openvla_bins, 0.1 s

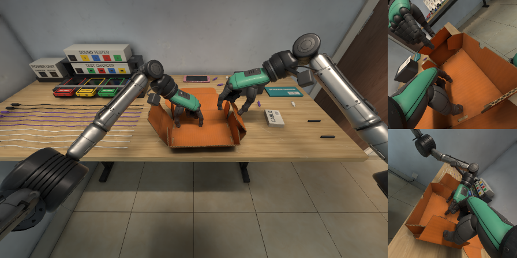R 114 -62 469, -20 68 71, -97 -25 -3, 31, tips 15 15 124, 15 78 125, 6 44 74, -10 40 66, -21 39 60. L -17 -18 556, 0 70 71, -100 3 -3, 44, tips 15 -7 126, 15 -88 127, 6 -44 65, -10 -42 58, -22 -41 52. Base. Head 0 31. Camera 1197, 0 -71 -71

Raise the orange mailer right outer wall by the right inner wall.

117 130 129 128 128 128 74 128 128 128 128 128 128 128 128 128 128 128 128 128 128 128 128 128 128 128 128 128 138 128 129 128 128 127 128 128 128 129 128 128 129 128 128 129 128 128 128 128 128
